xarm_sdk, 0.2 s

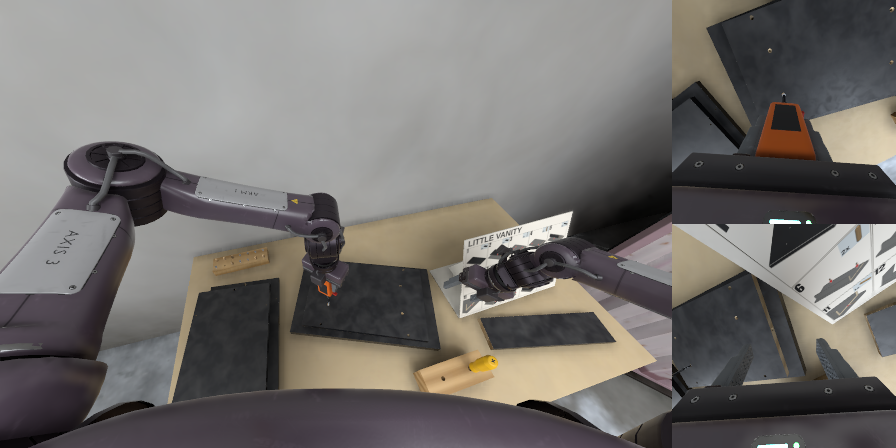R 405 -376 928, 17 25 -95, -33 -90 -30, 80. L 410 23 972, 2 -1 -100, -48 -88 0, 42. Base. Head 0 50. Camera 129 -3 1571, 64 0 -77, 0 -100 0
right.set_servo_cartesian([404.6, -376.0, 927.6, -162.8, -3.9, -21.6])
right.set_gripper_position(621)
left.set_servo_cartesian([410.5, 23.4, 972.4, -180.0, -1.1, -28.9])
left.set_gripper_position(323)
base.move(0.0, 0.0, 0.0)
head.move(-0.1, 49.9)

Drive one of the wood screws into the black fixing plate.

right.set_servo_cartesian([405.4, -376.2, 927.1, -162.8, -3.8, -21.7])
right.set_gripper_position(618)
left.set_servo_cartesian([407.7, 25.6, 958.6, -180.3, -0.2, -29.2])
left.set_gripper_position(246)
